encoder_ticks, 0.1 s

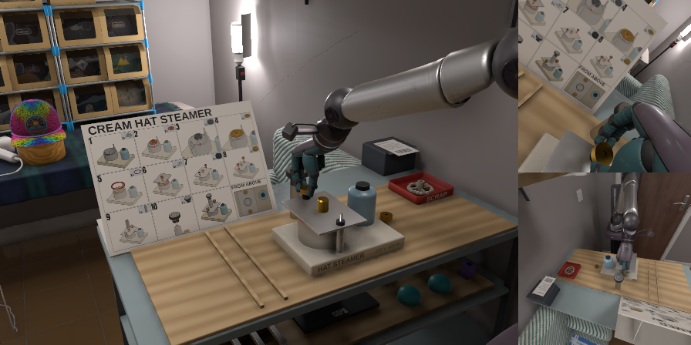R joints -39 24 -32 92 2 33 18, 608 116 129, -1 1 -100, 99 -12 -1, 20, tips 14 28 124, 24 62 126, 6 64 125, -10 43 56, -22 42 51. Torso joints 593. Base. Camera -161 689 586, 79 -47 -40, -52 -86 -2
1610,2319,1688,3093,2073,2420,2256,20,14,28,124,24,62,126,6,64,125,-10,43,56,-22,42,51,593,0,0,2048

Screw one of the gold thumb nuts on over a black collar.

1426,2438,1479,3016,2001,2584,2668,5,16,45,119,22,55,124,6,55,122,-10,43,55,-21,41,51,593,0,0,2048
